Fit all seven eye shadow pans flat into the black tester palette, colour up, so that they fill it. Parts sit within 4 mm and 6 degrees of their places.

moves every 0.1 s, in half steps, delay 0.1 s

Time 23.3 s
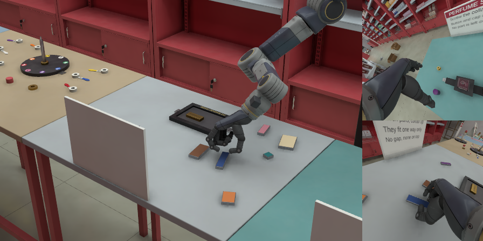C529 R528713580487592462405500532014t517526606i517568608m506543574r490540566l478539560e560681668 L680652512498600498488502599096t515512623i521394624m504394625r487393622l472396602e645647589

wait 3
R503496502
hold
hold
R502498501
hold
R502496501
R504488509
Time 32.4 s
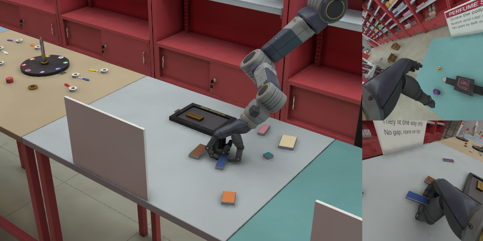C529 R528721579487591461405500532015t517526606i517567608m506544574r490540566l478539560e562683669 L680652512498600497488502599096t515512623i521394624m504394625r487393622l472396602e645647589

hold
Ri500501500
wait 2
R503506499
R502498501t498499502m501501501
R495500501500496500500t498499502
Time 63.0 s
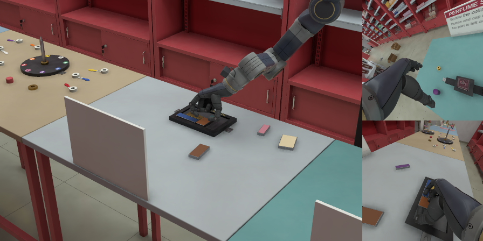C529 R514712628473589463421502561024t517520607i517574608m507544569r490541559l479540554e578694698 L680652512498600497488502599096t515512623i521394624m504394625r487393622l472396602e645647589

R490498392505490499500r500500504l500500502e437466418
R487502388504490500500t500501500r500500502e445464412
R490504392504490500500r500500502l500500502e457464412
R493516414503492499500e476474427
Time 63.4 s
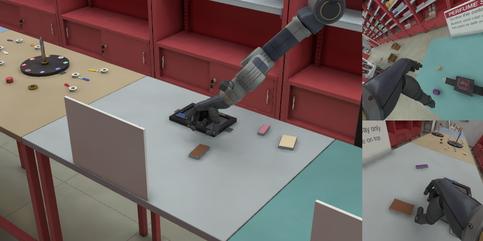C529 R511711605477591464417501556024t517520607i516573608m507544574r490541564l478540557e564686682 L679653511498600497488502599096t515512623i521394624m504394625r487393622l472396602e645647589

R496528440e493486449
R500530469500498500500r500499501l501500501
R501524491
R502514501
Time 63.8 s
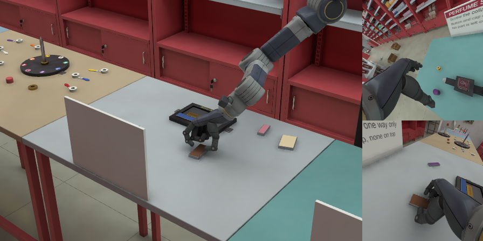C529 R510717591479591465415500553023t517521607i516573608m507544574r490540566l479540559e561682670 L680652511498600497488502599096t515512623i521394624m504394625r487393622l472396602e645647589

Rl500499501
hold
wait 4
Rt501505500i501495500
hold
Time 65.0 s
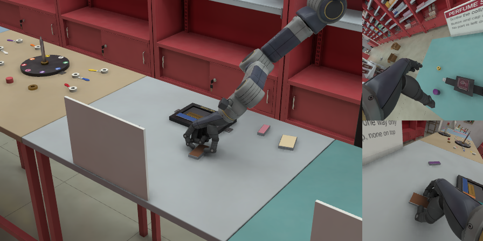C529 R510718591479591465415500553018t517524607i517569608m507544574r490540566l478539560e562683670 L680652512498600497488502599096t515512623i521394624m504394625r487393622l472396602e645647589

R503490502t500504499i501495498
R503478502t500506498i501494498m500500497r500500497l501501497
R508464518i501493498m500500497r500500497l501501497
R518456543500504500500m500500497r500500497
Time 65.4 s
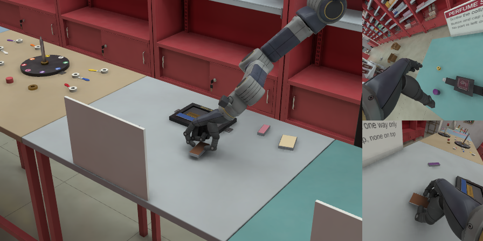C529 R510716591479591465415500553018t517524607i517569608m507544570r490540563l479539556e562683670 L680652511498600498488502599096t515512623i521394624m504394625r487393622l472396602e645647589

R528462570500508500500m500500497r500500497l500500498e509514547
R536480591500510500500e524526565
R541494603500510500500i501493497m500500497r500501497l500500498e539536575
R543500604500510500500e551536575
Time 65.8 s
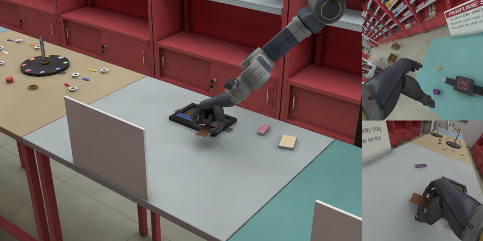C529 R515710605477591466418500557018t517524607i517569608m507544567r490540560l479540554e564686680 L680652512498600498488502599096t515512623i521394624m504394625r487393622l472396602e645647589

R539502595500510500500m500500497l500501498e554532565
R532504579500508500500m500501498r499501499e552526554
R525510556500506500500e543520537
R515516530
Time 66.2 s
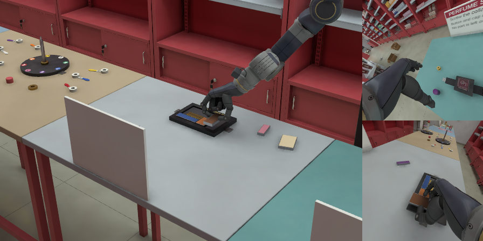C529 R523710626474591467422501562018t517524607i517569608m507544564r490541557l478541552e576693695 L680652512498600498488502599096t515512623i521394624m504394625r487393622l472396602e645647589

R507514511m500501499r500501499l500501499
hold
hold
R502498501
hold
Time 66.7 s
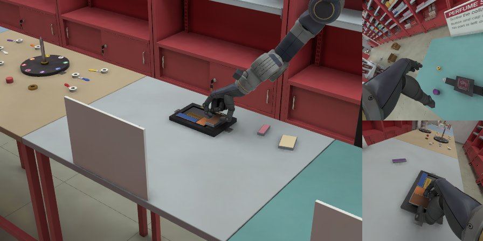C529 R525713629474591467422501563018t517524607i517569608m507546563r490542556l478542551e581695698 L680652511498600498488502599096t515512623i521394624m504394625r487393622l472396602e645647589

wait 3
R502504501501502503500
R502510501501502505500
R501508503500502504500
R500502504
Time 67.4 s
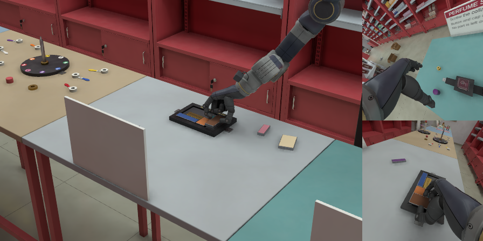C529 R524714629472590468423499564019t517524607i517569608m507546563r490542556l478542551e581696698 L680652512498600498488502599096t515512623i521394624m504394625r487393622l472396602e645647589

R501500503
R502502501
R502504501
R502504501
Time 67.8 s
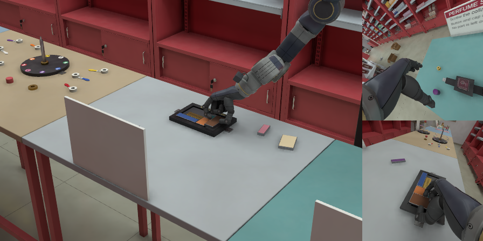C529 R524715629471590468423499564019t517524607i517569608m507546563r490542556l478542551e582696698 L680652512498600497488502599096t515512623i521394624m504394625r487393622l472396602e645647589

R501502498
R499502497
hold
hold
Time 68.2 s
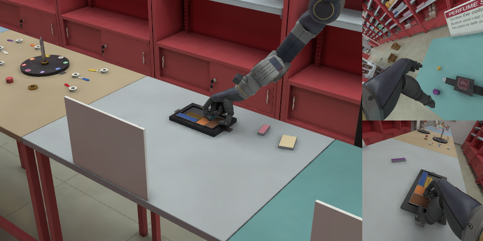C529 R524716629471590468423499564018t517524607i517569608m507546563r490542556l478542551e582696698 L680652512498600497488502599096t515512623i521394624m504394625r487393622l472396602e645647589

hold
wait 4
Rt500503499i501496498
R502498501500498500500t501500500i500499500
Rt500498500i500502500
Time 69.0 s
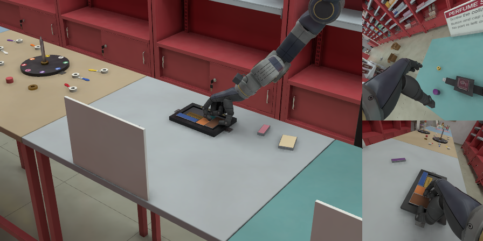C529 R524716629471590468423499564019t517524607i517569608m507546563r490542556l478542551e582696698 L680652512498600497488502599096t515512623i521394624m504394625r487393622l472396602e645647589

R503494499500498500500t500497500i500503500
R508482498t499495500i499506500m500500501r500500501l500500501
R517472494500496500500t498493501i498509500m500499505r500500503l500499504
R546474481503492499500i499507500m500499506r500499503l500499503e488496488
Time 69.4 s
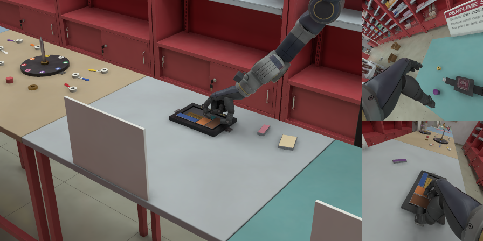C529 R525713628472590467422499563025t517519607i516574608m507545563r490542557l478542551e582696698 L680652512498600498488502599096t515512623i521394624m504394625r487393622l472396602e645647589

R577482464503488499500m500500506r500498507l501498505e492502479
R599492452502484497500m500500506r500499505l501500503e500508469
R608500448502482497500m500499505r500500504l500500503e502512462
R611502447504480498500r500500502l500500502e502512454
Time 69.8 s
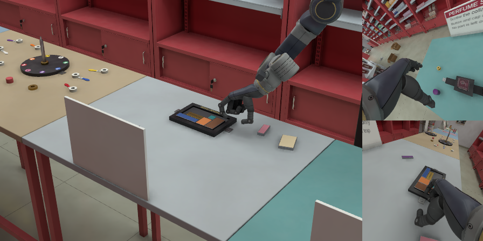C529 R542710620477591466416499555032t515515608i516579608m507544572r490540563l478540557e581696694 L680652512498600497488502599096t515512623i521394624m504394625r487393622l472396602e645647589

R611502447505480496500m500499502r500500502e502510445
R609500446503480495500e530522438
R605502448502482497500r500500501l501500501e581542439
R592516459504484498500e596540457
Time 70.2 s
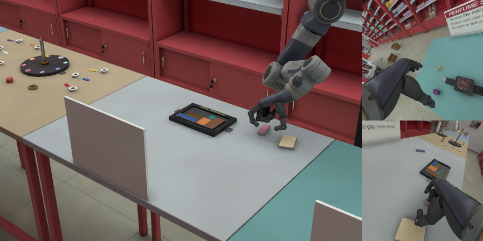C529 R565711608484593466409500542031t515515608i516579608m507543574r490541565l478540558e583700683 L680652511498600497488502599096t515512623i521394624m504394625r487393622l472396602e645647589

R572530468503488499500l500499501e574526481
R542534481500492500500l500499501e551514500
R516530493e541510510
R504516500e525506508
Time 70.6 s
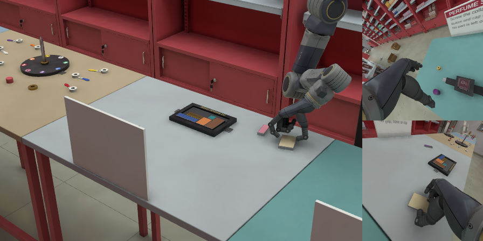C529 R579717602487593467406500535031t515515608i516579608m507543574r490540566l478539560e600706677 L680653511498600498488502599096t515512623i521394624m504394625r487393622l472396602e645647589

Re508502502
hold
hold
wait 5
R499502502
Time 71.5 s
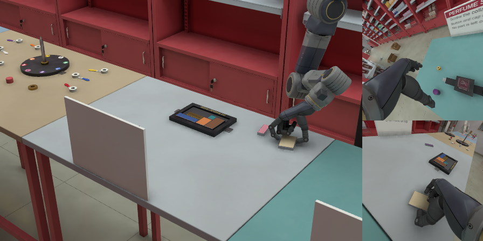C529 R579718602487593466406500535031t515515608i516579608m507543574r490540566l479539560e603707678 L680653511498600498488502599096t515512623i521394624m504394625r487393622l472396602e645647589

hold
R501500503
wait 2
Rt501503499i501496499
Rt501505499i501495500
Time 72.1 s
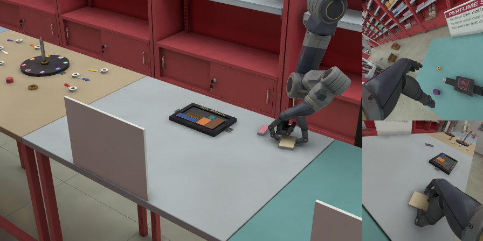C529 R578719602487593466406500535031t515515608i516579608m507543574r490540566l479539560e604707679 L680653511498600498488502599096t515512623i521394624m504394625r487393622l472396602e645647589

hold
Rt500505499i500495500
Rt500501499i500498499
Rt500503499i500496498m500500498r500500498l500501498
